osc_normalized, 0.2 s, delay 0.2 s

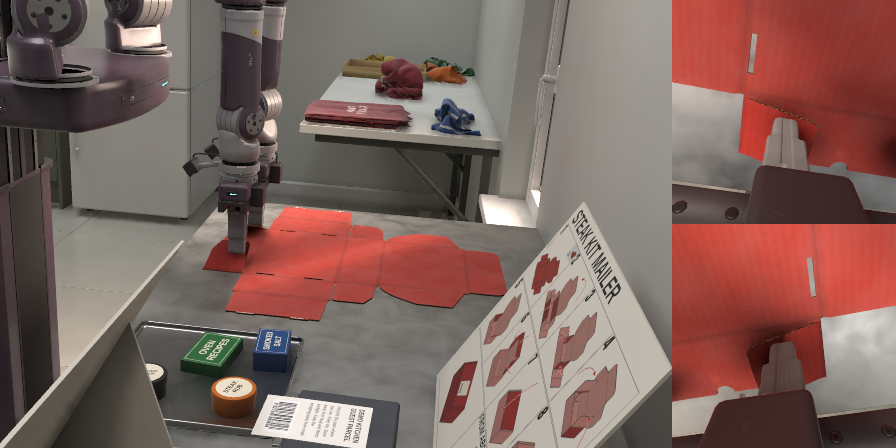R 331 -87 36, 0 -1 -100, -1 -100 1, 0. L 333 68 37, -1 0 -100, 0 -100 0, 0. Base. Camera 611 -1359 526, -8 94 -32, 99 11 6

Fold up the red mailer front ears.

[0.000, 0.008, -0.033, 0.006, 0.002, -0.002, 0.99, 0.000, -0.009, -0.032, 0.000, 0.000, 0.000, 0.99, 0.000, 0.000, 0.000]
